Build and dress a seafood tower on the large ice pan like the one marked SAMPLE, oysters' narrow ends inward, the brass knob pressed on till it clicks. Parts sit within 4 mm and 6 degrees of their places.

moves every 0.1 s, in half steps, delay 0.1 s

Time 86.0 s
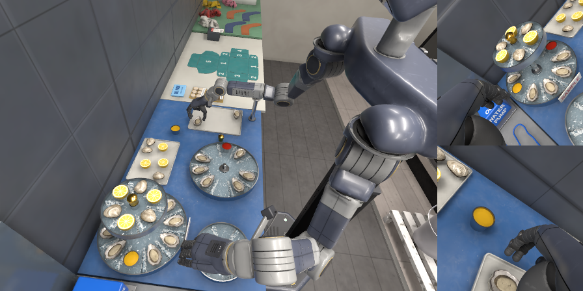C547 R490704493501600500403501524055t515511624i524582625m507582625r490540566l479539559e592650474 L508648294500600500590500456096t515512623i521394624m504394625r487393622l472396602e575655299

R499504529500486502500
R501500514
hold
hold
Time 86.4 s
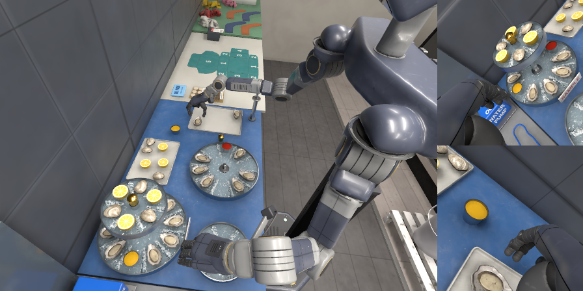C547 R489705500500600500401500515055t515511624i524582625m507582625r490540566l479539559e590646479 L508648294500600500590500456096t515512623i521394624m504394625r487393622l472396602e575655299

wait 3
R501500498
hold
R501498498
hold
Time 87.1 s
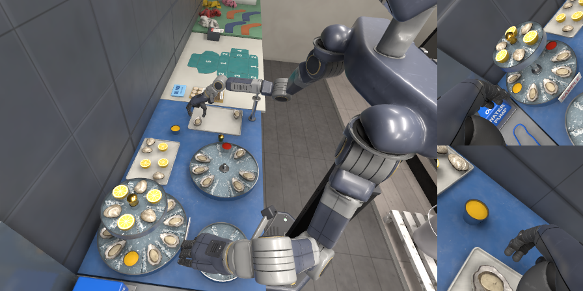C547 R489705500500600500401500515055t515511624i524582625m507582625r490540566l479539559e590646479 L508648294500600500590500456096t515512623i521394624m504394625r487393622l472396602e575655299

hold
hold
R504520499500502500500
R506542499498504500500
R504546499
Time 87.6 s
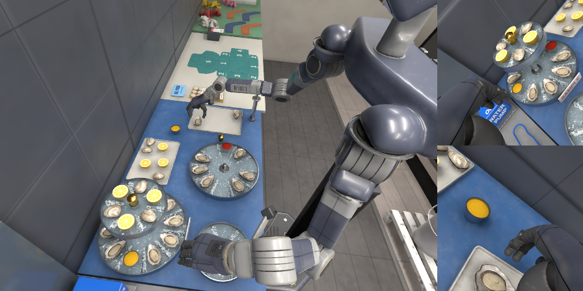C547 R489707499500600500401500516055t515511624i524582625m507582625r490540566l479539559e590647479 L508648294500600500590500456096t515512623i521394624m504394625r487393622l472396602e575655299

R502538500
R502528500
R502518500t500504500i500496500m500496500
R502508500t500505500i500495500m500495500
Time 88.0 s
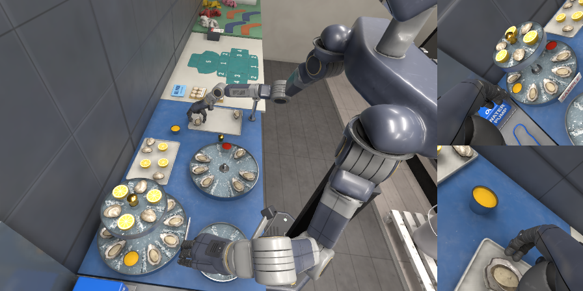C547 R489717499500600499401500517055t515512624i524582625m507582625r490540566l479539559e589648477 L508648294500600500590500456096t515512623i521394624m504394625r487393622l472396602e575655299

R502502500t500505500i500495500m500495500
R502502500t500504500i500495500m500495500
Rt500504500i500495500m500495500
Rt500501500i500499500m500499500
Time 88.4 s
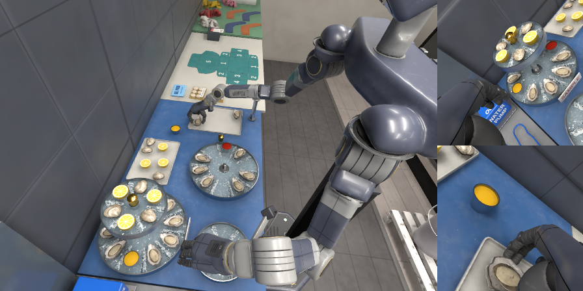C547 R489718499500600500401500517045t515516624i524577625m507576625r490540566l479539559e588648476 L508648294500600500590500456096t515512623i521394624m504394625r487393622l472396602e575655299

Rt501506499i500499499m500498499r500500499l500500499
Rt501511498i500497499m500496498r500500497l500500497
Rt501512498i499495499l501500497
Ri499494500m499494499r500500497
R502492500r500500497l501501498
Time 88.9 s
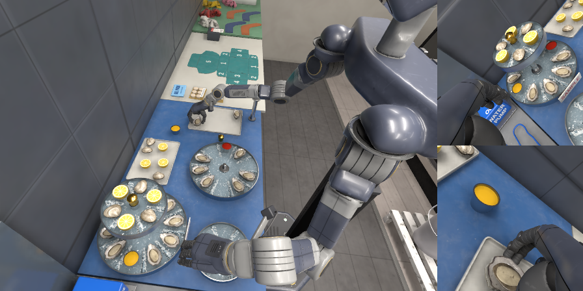C547 R489718499500600500401500517043t515518624i524576625m507576625r490540563l479539557e588648476 L508648294500600500590500456096t515512623i521394624m504394625r487393622l472396602e575655299

R502482500l500500498e504496507
R502466500i500494499r500500497l500500498e509494510
R502452500l500500498e509494510
R502444500r500501497l500501498e509494510
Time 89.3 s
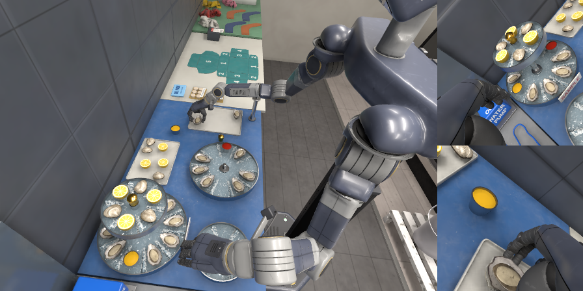C547 R489714499500600500401500517043t515518624i523576626m506575625r490540560l479540555e589647477 L508648294500600500590500456096t515512623i521394624m504394625r487393622l472396602e575655298

R502444500e507492511
R502456500
R501472498t500511498r499501498l500501498
R502486500
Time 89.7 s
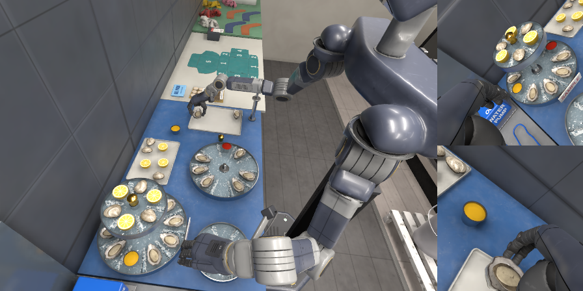C547 R489703499500600500401500517043t515517624i524575625m506575625r490541558l479541553e591646479 L508648294500600500590500456096t515512623i521394624m504394625r487393622l472396602e575655299

hold
Rm501494498r500502499
R502498500
B499500500
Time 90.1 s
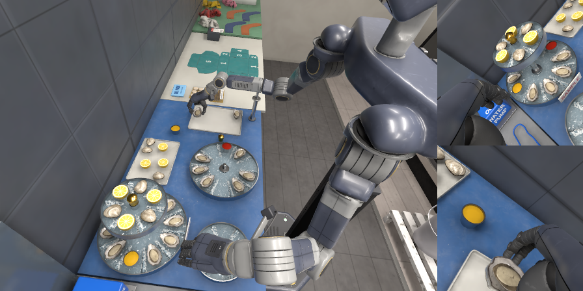C547 R489701499500600500401500517043t515517624i524575625m506575625r490542556l478541551e591646480 L508648294500600500590500456096t515512623i521394624m504394625r487393622l472396602e575655299

B491500500
B476499500
B461499500
B452499500
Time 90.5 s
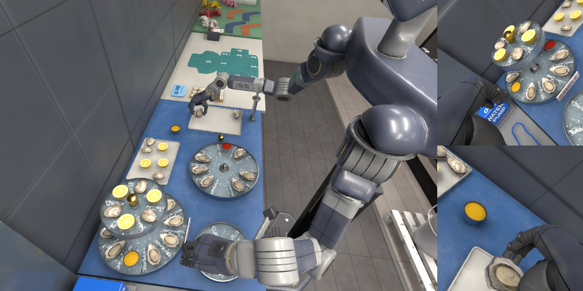C547 R493702499501600500401501517043t515517624i524575625m507575625r490543556l478541551e596646479 L511649293501600500590499456096t515512623i521394624m504394625r487393622l472396602e580655298

B451499500
B458499500
B472499500
B489500500
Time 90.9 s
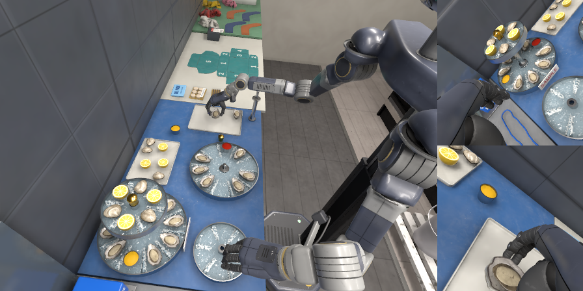C547 R517700497499600500401499517043t515517624i524575625m507575625r490543556l478541551e617646477 L536647291499600500590501456096t515512623i521394624m504394625r487393622l472396602e601655296

hold
hold
hold
hold
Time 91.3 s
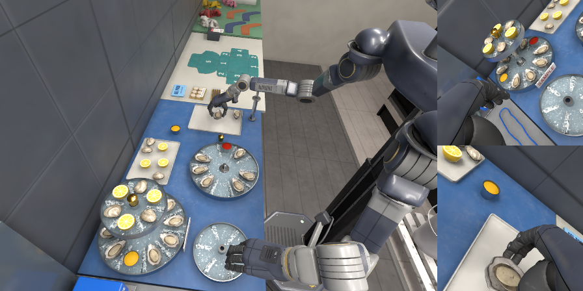C547 R516702497500600500401500517043t515517624i524575625m507575625r490543556l478541551e619646477 L535648291500600500590500456096t515512623i521394624m504394625r487393622l472396602e603655296

hold
hold
hold
hold
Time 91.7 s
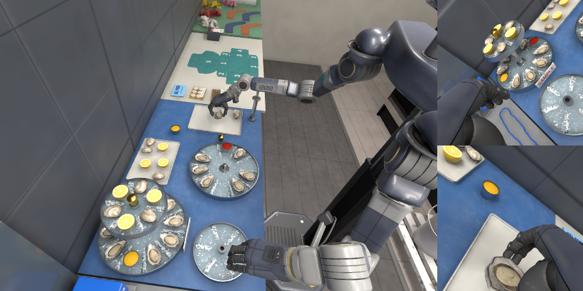C547 R518701497500600500401500517043t515517624i524575625m507575625r490543556l478541551e620646477 L537648291499600500590500456096t515512623i521394624m504394625r487393622l472396602e603655296

hold
R508496490500494500500
R515492478500484500500
R524490462500470500500t501512499m499495499
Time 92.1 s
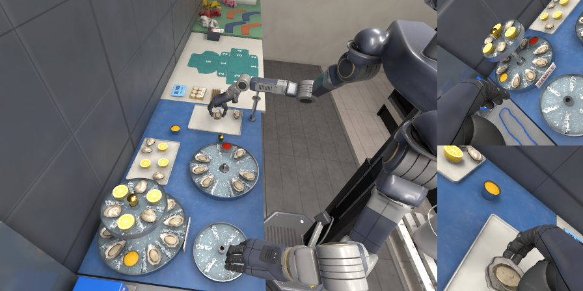C547 R518701496500600500401500515043t515517624i524575625m507575625r490543556l478541551e620646477 L536648291500600500590500456096t515512623i521394624m504394625r487393622l472396602e603655296

R532488443500458500500
R539488429500448500500
R543488420500440500500
R544488418500438500500e519500504
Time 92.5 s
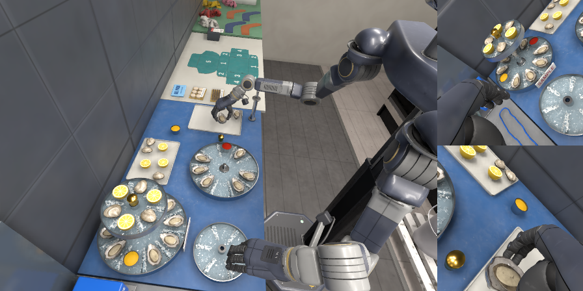C547 R524699484500600500401500484043t515517624i524575625m506575625r490543556l478541551e625648476 L536648291500600500590500456096t515512623i521394624m504394625r487393622l472396602e603655296

R546492417500438500500e514496505
R546494417500436498500
R546498415498436499500
R544502418498438499500
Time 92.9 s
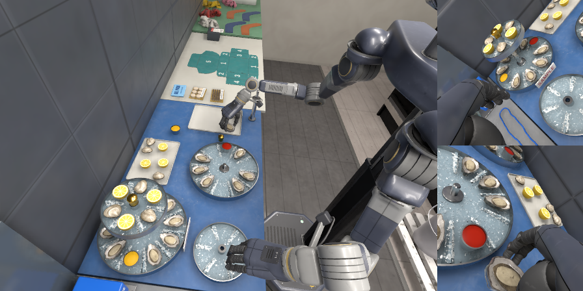C547 R534697466500600501420500440043t515517624i524575625m506575625r490543556l478541551e629648476 L536648291500600500590500456096t515512623i521394624m504394625r487393622l472396602e603655296

R544504418500438500500
R546506415500436500500e485496508
R546508415500438498500e478494509
R545510420500438498500e472494504
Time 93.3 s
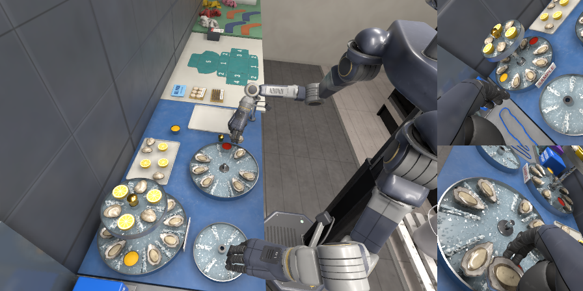C547 R543698447500600500457500410043t515517624i524575625m506575625r490543556l478541551e628648476 L536648291500600500590500456096t515512623i521394624m504394625r487393622l472396602e603655296

R545510420500438500500e467496500
R540512427500446500500e467496498
R535512438498454500500
R525510457498468500500
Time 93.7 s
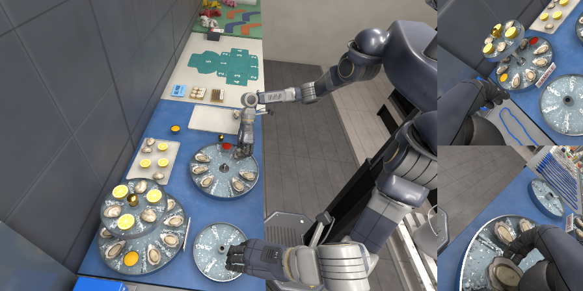C547 R552700431500600501497501400043t515517624i524575625m506575625r490543556l478541551e622647476 L536648291500600500590500456096t515512623i521394624m504394625r487393622l472396602e603655296

R516506474500480498500
R507502488
hold
hold
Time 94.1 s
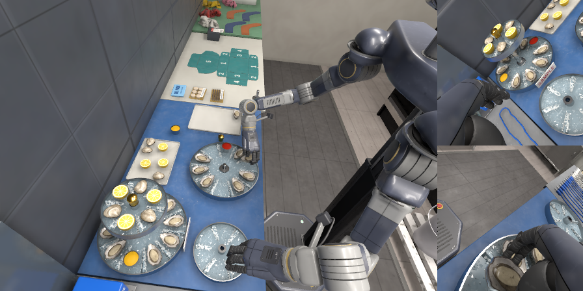C547 R556702423500600500520500402043t515517624i524575625m506575625r490543556l478541551e618647475 L536648291500600500590500456096t515512623i521394624m504394625r487393622l472396602e603655296

hold
hold
R502498501
hold
R502500501
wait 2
Ri498494499m501494499
R502512501
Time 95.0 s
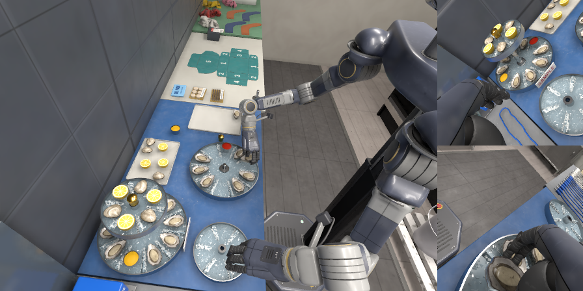C547 R556702423500600500519500402043t515517624i524575625m506575625r490543556l478541551e618647475 L536648291500600500590500456096t515512623i521394624m504394625r487393622l472396602e603655296

R501536504500502502500
R500548502500504502500
R502540501
R504528499
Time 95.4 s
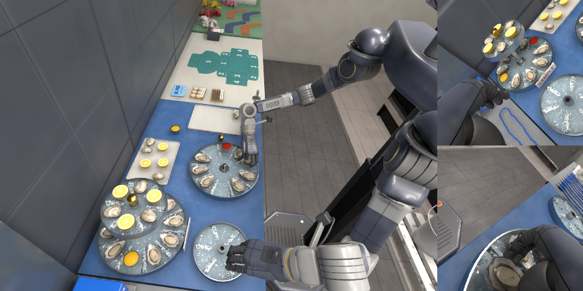C547 R556709423500600500517500402043t515517624i523575625m507575625r490543556l478541551e619649473 L536648291500600500590500456096t515512623i521394624m504394625r487393622l472396602e603655296

R502518500
R502510501t501506499i500497499m500497499
R502504501t499500500i500499500m500499500
R502502501t500499500i500502500m500502500
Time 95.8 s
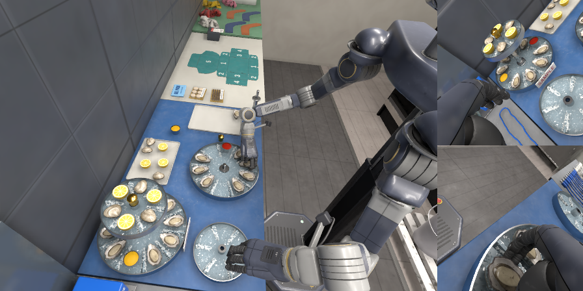C547 R556714423500600500517500402043t515517624i523575625m507575625r490543556l478541551e619650472 L536648291500600500590500456096t515512623i521394624m504394625r487393622l472396602e603655296

Rt500498500i500503500m500503500
Rt500497500i500504500m500504500
Ri500502500
Rt500499500m500502500r500499502l501498502
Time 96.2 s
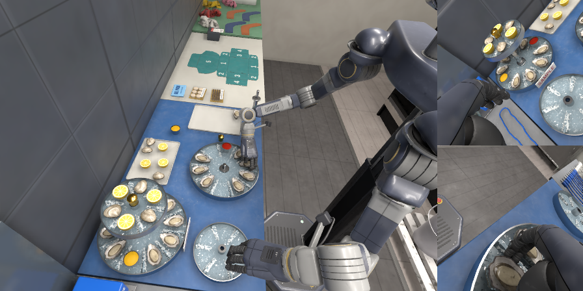C547 R556714423500600500517500402050t515514624i523579625m507579626r490543556l478541551e619650472 L536648291500600500590500456096t515512623i521394624m504394625r487393622l472396602e603655296

R502494500l501498503
R502488500
R502474501r500497504l500500504
R503458505m499500500r500498506l500500503e500488516
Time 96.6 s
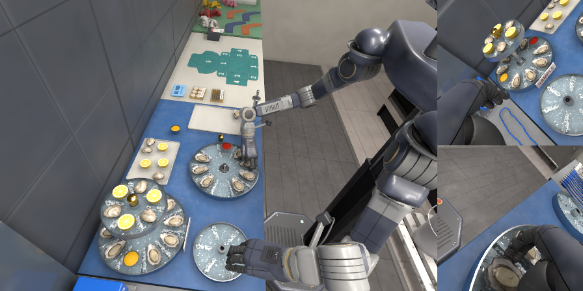C547 R556712423500600500517500402051t515514624i523579625m507580626r490542558l479539553e619650472 L536648291500600500590500456096t515512623i521394624m504394625r487393622l472396602e603655296

R504446518500502500500t500495500i500506500m499505500l500499503e504486524
R506440535500506500500r500501503l501499503e514486523
R511440555500510500500r500500502l500500502e526484525
R514444575498512499500r500500502l500500502e533482527
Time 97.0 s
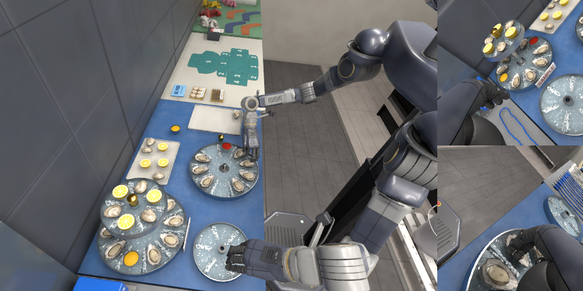C547 R557700429499600501514501401060t515509624i523585625m506584626r490541564l479539558e621647477 L536648291500600500590500456096t515512623i521394624m504394625r487393622l472396602e603655296

R514448587498514499500r500500502e536480529
R516450593500516500500
R518452594502516500500
R516452595502516500500
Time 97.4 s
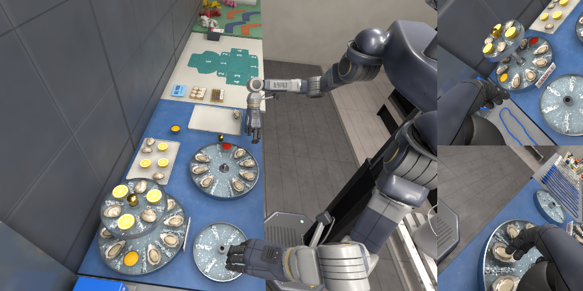C547 R560689449499600500503500400061t515509624i523585625m506585625r490540566l478539559e630643482 L536648291500600500590500456096t515512623i521394624m504394625r487393622l472396602e603655296

R516454595500516500500
R516456595500516500500e521468528
R516456595500516498500
R516456595500516498500
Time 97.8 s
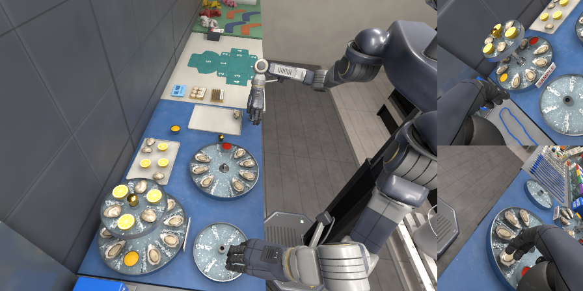C547 R563679470499600500490500401061t515509624i523585625m506585625r490540566l478539559e636637488 L536648291500600500590500456096t515512623i521394624m504394625r487393622l472396602e603655296

R516456595500516500500
R517456597502516500500e508460527
R517460597502516500500e504458528
R516468595500516500500e499462523
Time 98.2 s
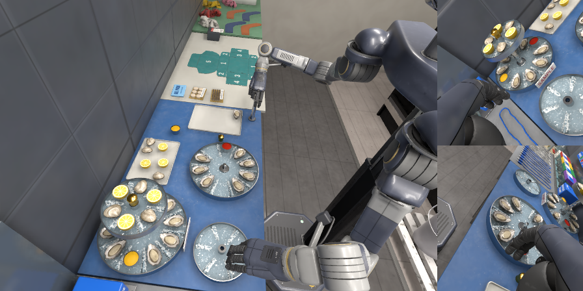C547 R567669492500600500477500403061t515509624i523585625m506585625r490540566l478539559e639630493 L536648291500600500590500456096t515512623i521394624m504394625r487393622l472396602e603655296

R515480591500516500500e494468520
R513494583502514500500e491474514
R511504565502510500500e488482511
R508508543502506500500e491488506
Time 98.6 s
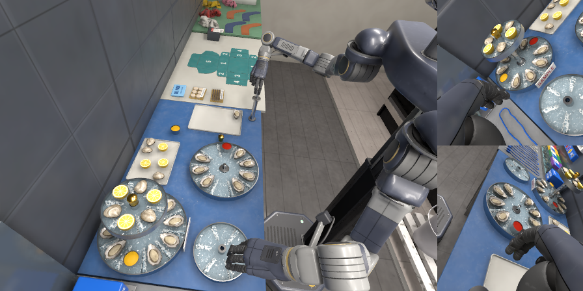C547 R569666512500600499466499406061t515509624i523585625m506585625r490540566l478539559e638622497 L536648291500600500590500456096t515512623i521394624m504394625r487393622l472396602e603655296

R505506521502504500500
R504502507
hold
hold
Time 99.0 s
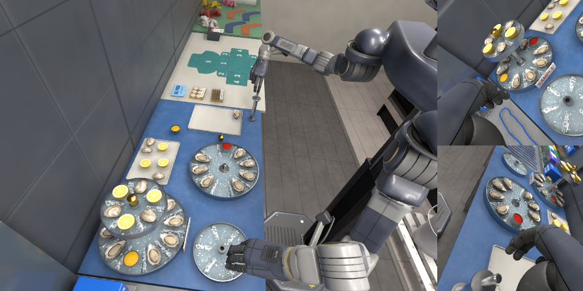C547 R570667516500600500464500407061t515509624i523585625m506585625r490540566l478539559e637621498 L536648291500600500590500456096t515512623i521394624m504394625r487393622l472396602e603655296

hold
hold
R501498496
hold
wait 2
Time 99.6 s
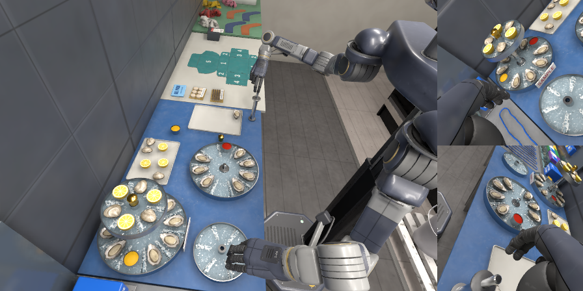C547 R570667516500600500464500407061t515509624i523585625m506585625r490540566l478539559e637621498 L536648291500600500590500456096t515512623i521394624m504394625r487393622l472396602e603655296

R504528501497500503500
R507554503495500503500
R504556501
R502544500
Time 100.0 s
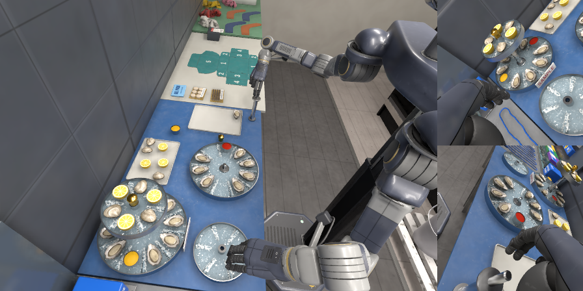C547 R571675516499600498464497407061t515509624i523585625m506585625r490540566l478539559e636623497 L536648291500600500590500456096t515512623i521394624m504394625r487393622l472396602e603655296

R501534498
R501526498
R503518497
R502512500t500504500i501495500m500496500
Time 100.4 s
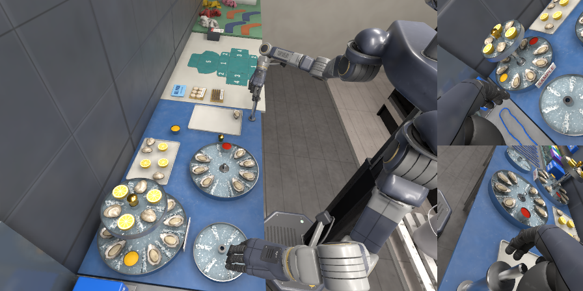C547 R571682516499600498464497407061t515509624i523585625m506585625r490540566l478539559e635626496 L536648291500600500590500456096t515512623i521394624m504394625r487393622l472396602e603655296

R502506500t500505500m500495500
R502502500t500505500i500495500m500495500e500494502
R502500500t500504500i500495500m500495500
R502500500t500504500i500495500m500495500
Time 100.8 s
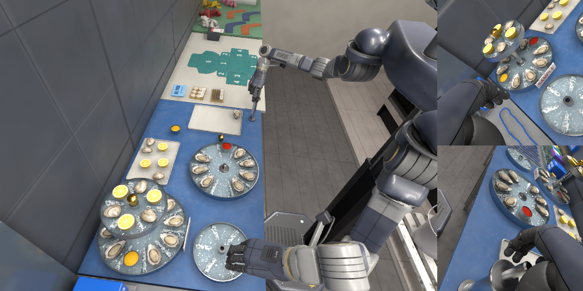C547 R571684516499600498464498407051t515513624i524580625m506580626r490540566l478539559e635626495 L536648291500600500590500456096t515512623i521394624m504394625r487393622l472396602e603655296

R501502498t500504500i500495500m500495500
R501502498t500504500i500495500m500495500
Rt500499500i500495500m500498500
Rt500504499i500499500m500498499
Rt501513498i499496499m500495498r500500498l501501498
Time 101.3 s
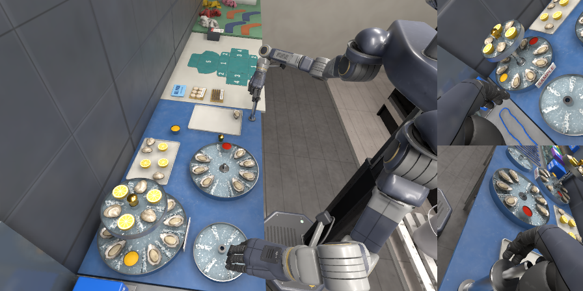C547 R571684516499600498464498407044t515515625i524573625m506574626r490540566l478539559e634626495 L536648291500600500590500456096t515512623i521394624m504394625r487393622l472396602e603655296

Rt502522496i499493498m500491497r500500497
Rt502522496i499491498m500490497r500500497l501500497
R501492498t501522495i499489498m500489497r500500497l501500497
R501482498r500500497
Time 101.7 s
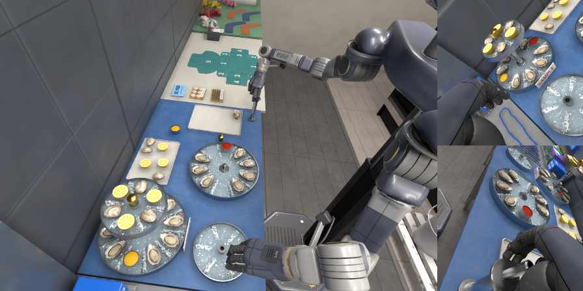C547 R571684516499600498464498407041t515518624i524574625m506574625r490540563l479539557e634626495 L536648291500600500590500456096t515512623i521394624m504394625r487393622l472396602e603655296

R501466496r500500497l500500498
R500452492r500500497l500500498
R492446475500502500500
R484450457500504500500r500501497l500501498
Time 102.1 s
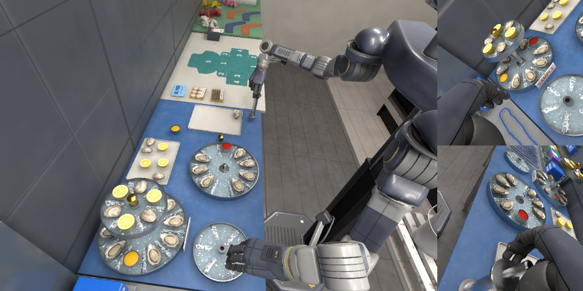C547 R570677515499600498464498407040t515518624i524574625m506574625r490540559l479539554e636625496 L536648291500600500590500456096t515512623i521394624m504394625r487393622l472396602e603655296

R475462436500506500500e513508495
R466472418498506500500e508516490
R462476408498506500500t502521496r499501499l500501499e501522487
R460480407500508500500e495522487
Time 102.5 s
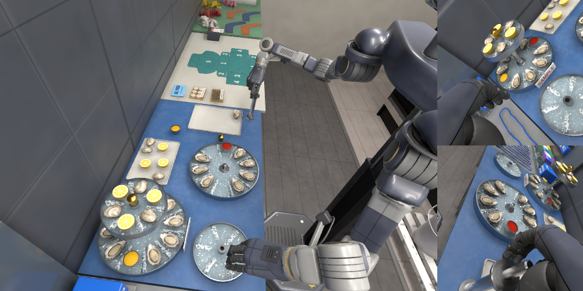C547 R563669500499600498460498408040t515518624i524574625m506574625r490541557l479540552e639627495 L536648291500600500590500456096t515512623i521394624m504394625r487393622l472396602e603655296

R459484405500508500500e489520486
R459484405500506500500r500501499l500501499e483518488
R460486407500506500500e477518489
R459488405499508502500e473516490
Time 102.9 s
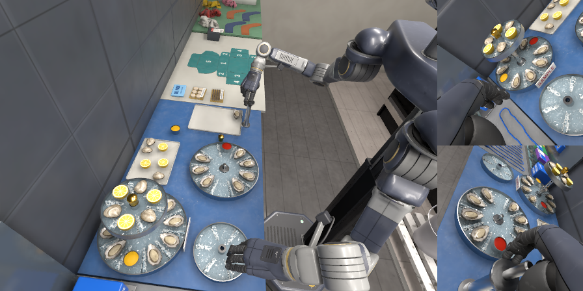C547 R554666479499600499455499411040t515518624i524573625m506574625r490542556l478542551e636632492 L536648291500600500590500456096t515512623i521394624m504394625r487393622l472396602e603655296

R459492405499508502500e469514491
R461494404500508500500e463512490
R459496407500508500500e456510490
R459498405499506502500e452508489
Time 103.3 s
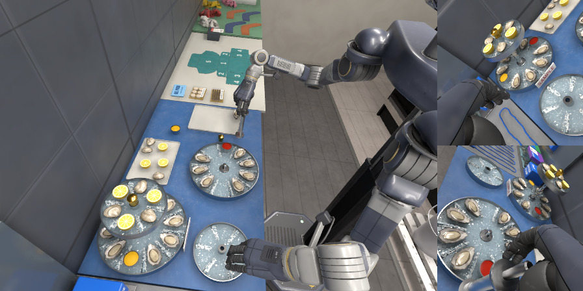C547 R544664458499600499450498414040t515518624i524573625m506574625r490543556l478542550e629635490 L536648291500600500590500456096t515512623i521394624m504394625r487393622l472396602e603655296

R459500405499506502500e448506488
R459502407500508500500e443504487
R459504407500508500500e439504484
R462504408500506502500e440502479
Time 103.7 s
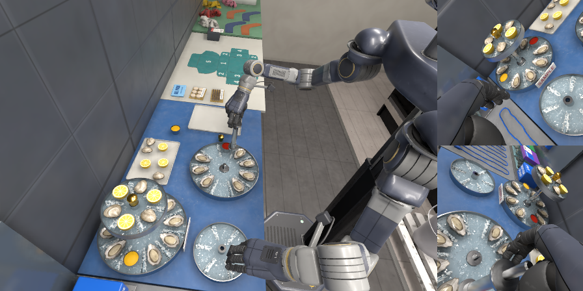C547 R534665437499600498445498416040t515518624i524573625m506574625r490543556l478542550e617636487 L536648291500600500590500456096t515512623i521394624m504394625r487393622l472396602e603655296

R466506418500506502500e445500478
R471506431498506500500e452500479
R481506453498504500500
R490502474500502502500
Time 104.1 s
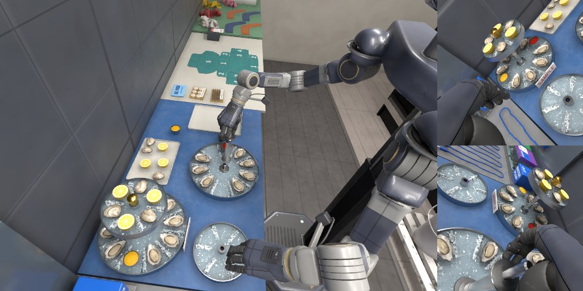C547 R527667419499600498442498419040t515518624i524573625m506574625r490543556l478542550e605636482 L536648291500600500590500456096t515512623i521394624m504394625r487393622l472396602e603655296

R497500488
hold
hold
hold
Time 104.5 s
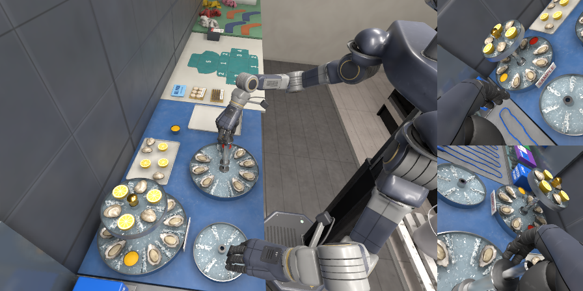C547 R525668417499600499441498419040t515518624i524573625m506574625r490543556l478542550e602636481 L536648291500600500590500456096t515512623i521394624m504394625r487393622l472396602e603655296

hold
hold
R503498503
hold
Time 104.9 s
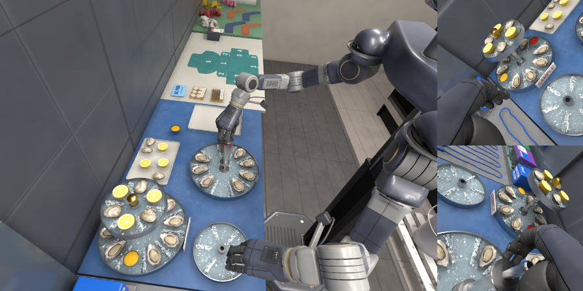C547 R525668417499600499441498419040t515518624i524573625m506574625r490543556l478542550e602636481 L536648291500600500590500456096t515512623i521394624m504394625r487393622l472396602e603655296

hold
hold
R504506499
R505514497502500500500
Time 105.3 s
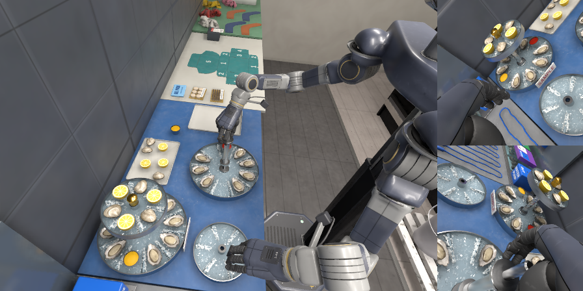C547 R525668417498600499441498419040t515518624i524573625m506574625r490543556l478542550e602636481 L536648291500600500590500456096t515512623i521394624m504394625r487393622l472396602e603655296

R504514499
R502508500
R502508501
R502510501
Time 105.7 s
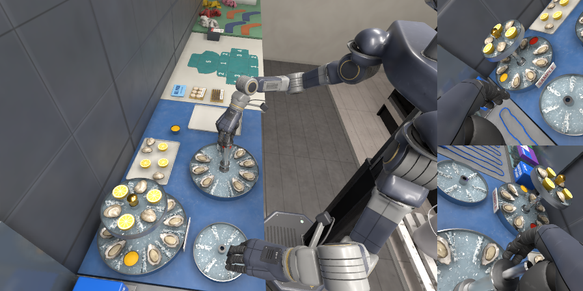C547 R526671417499600499441499419040t515518624i524573625m506574625r490543556l478542550e603638480 L536648291500600500590500456096t515512623i521394624m504394625r487393622l472396602e603655296

hold
hold
hold
R502512500
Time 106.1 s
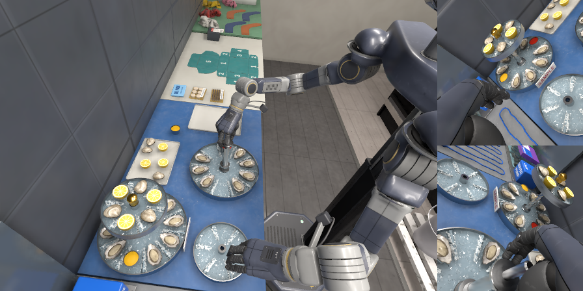C547 R526672417499600499441499419040t515518624i524573625m506574625r490543556l478542550e604638480 L536648291500600500590500456096t515512623i521394624m504394625r487393622l472396602e603655296

R502524500
R502522501
R502514501
R502508501
